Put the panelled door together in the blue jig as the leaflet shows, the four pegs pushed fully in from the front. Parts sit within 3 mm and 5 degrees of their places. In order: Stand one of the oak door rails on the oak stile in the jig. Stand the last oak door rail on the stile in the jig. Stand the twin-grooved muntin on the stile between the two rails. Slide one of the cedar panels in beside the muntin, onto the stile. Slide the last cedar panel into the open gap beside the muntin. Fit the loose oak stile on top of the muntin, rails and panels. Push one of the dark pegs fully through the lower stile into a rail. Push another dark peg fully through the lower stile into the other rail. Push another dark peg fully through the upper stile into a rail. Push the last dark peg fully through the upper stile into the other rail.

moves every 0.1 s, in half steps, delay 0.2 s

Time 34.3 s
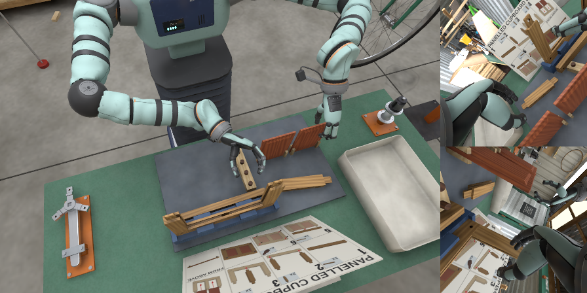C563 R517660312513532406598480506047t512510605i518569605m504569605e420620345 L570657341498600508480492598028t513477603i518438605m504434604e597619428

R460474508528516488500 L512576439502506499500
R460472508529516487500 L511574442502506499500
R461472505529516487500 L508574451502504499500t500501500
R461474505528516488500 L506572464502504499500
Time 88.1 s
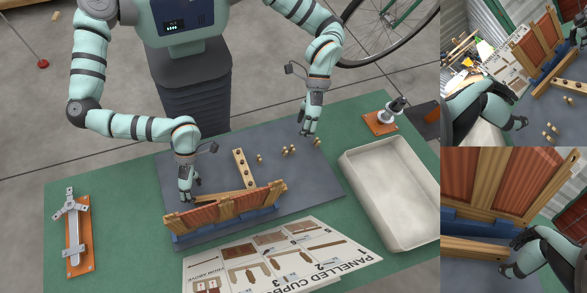C563 R480690308524597491463500407038t513514604i518564605m504565605e405644352 L559659347488599488499512599034t513484605i518437605m504437605e592648437

R508496490500464500500t500506499i500497500m500498500 L471560426505496509500
R506496491499466498500t500499500i500501500 L472558428505496509500
R507496493501468497500i500501500m500498500 L473558430505494509500
R504496495502476499500 L473556432505494509500
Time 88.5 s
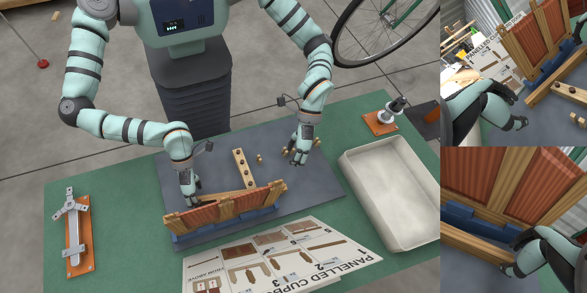C563 R482690306524597497490500400034t513517604i518562605m504565605e401642351 L553673330482598493495506600034t513484605i518437605m504437605e582654423

R503496498500486500500 L476550437504496507500
R502496499499492498500 L481538453501496506500
L489524471
L495510489500498500500
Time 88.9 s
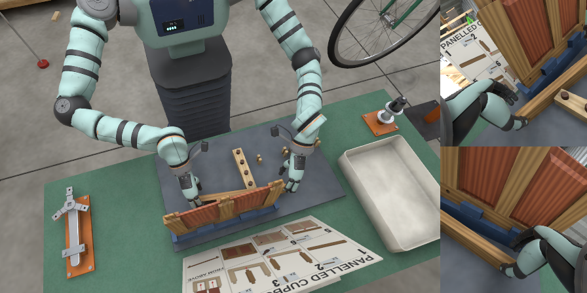C563 R483690304525597502509500400034t512516604i518563605m504563605e399640351 L546687314475597498491500600034t513484605i518437605m504437605e571656411

hold
hold
R499496503
L498498501
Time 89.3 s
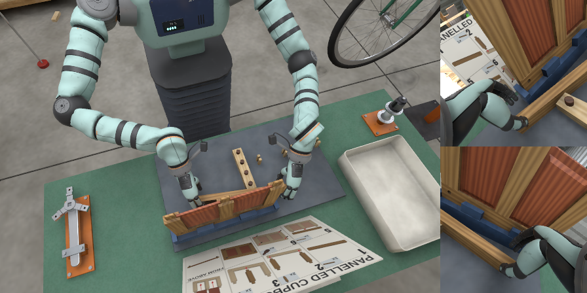C563 R483690304526597502510500401034t512516604i518563605m504563605e399640351 L545689311474597498490499599034t513484605i518437605m504437605e567656407

R498502501 L499504503498498501500
R500512500501498502500 L501512506498496501500
R500524500501496502500 L501522509
R500532500500496500500 L501532509500496500500
R499530503 L499530505
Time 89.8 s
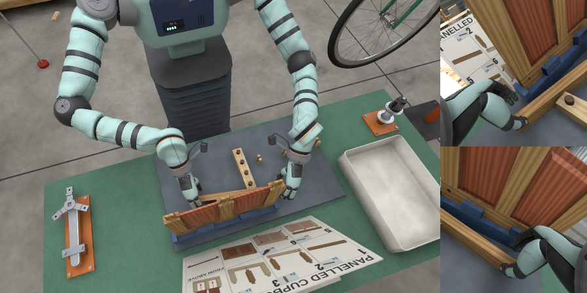C563 R483691304525597503511500401034t512516604i518563605m504563605e399641351 L546691311474596497488500599034t513484605i518437605m504437605e567657408

R498518501e505504501 L499518503
R498508501 L499510503
hold
hold
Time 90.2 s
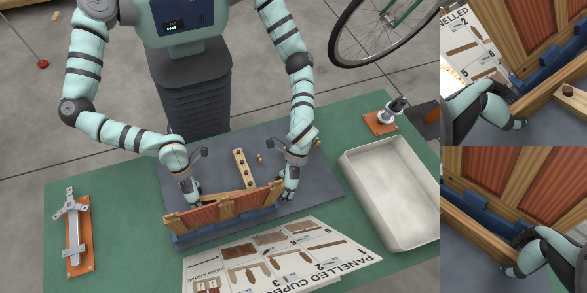C563 R483698304525597504512501401034t512516604i518563605m504563605e400643352 L546698312474596497487500599034t513484605i518437605m504437605e566660410

R499496503t500502500i500498500m500497500 Lt500495500i500503500m500503500
Rt500504500i500496500m500495500 Lt500493500i500505500m500505500
Rm500495500 Lm500505500
Rt500503500i500496500m500495500 Lt500494500i500505500m500505500
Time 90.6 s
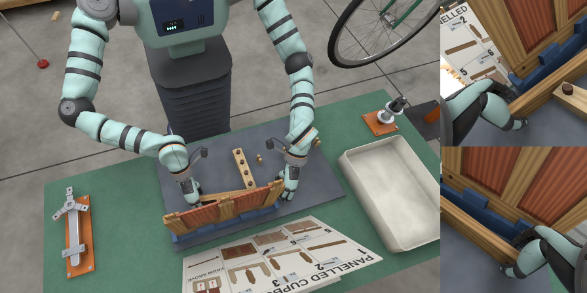C563 R483698304525597503512500401033t512516604i518562605m504562605e400643352 L546698312474596497487500599033t513483605i518438605m504437605e566660410

Rt500503500i500496500m500495500 Lt500495500i500505500m500505500
Rm500495500 Lt500495500i500505500m500505500
Rt500503500i500496500m500495500 Lt500494500i500505500m500505500
Rt500503501i500496501m500495500 Lt500497499i500501500m500501500
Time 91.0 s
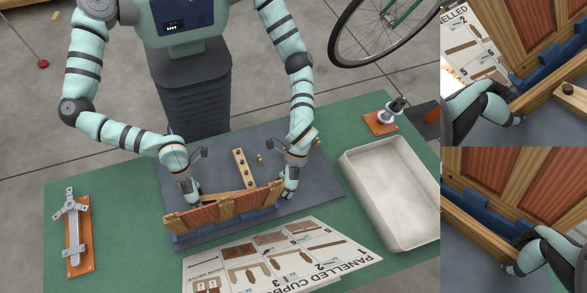C563 R483698304525597503512500401024t513520604i518557605m504556605e400643352 L546698312474596497487500599019t513476605i518444605m504444605e566660410

Rt500503501m500501500 Lt500493498i500503499m500502499
Rt500499500i500495500m500501499 Lt501489496i499505498m500503498
Ri500493499 Lt501487496i499507498m500504498
Rt500506498i500496498m500496499 Li499508498m500505498
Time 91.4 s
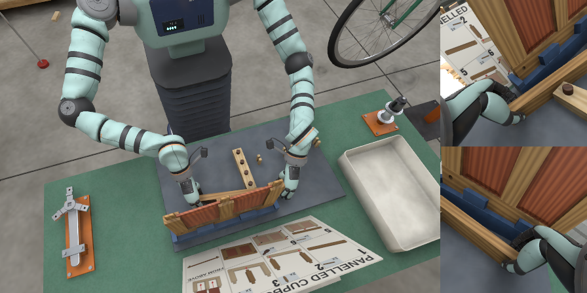C563 R483698304525597503512500401018t513522605i518554606m504553606e400643352 L546698312474596497487500599017t513475605i518445606m504445606e566660410

Rt501511497i500495498m500495499 Li500508498
Rt501515497i499494498m500494499
Rm500496499 L499494503
R499488503i499493498 L499488503
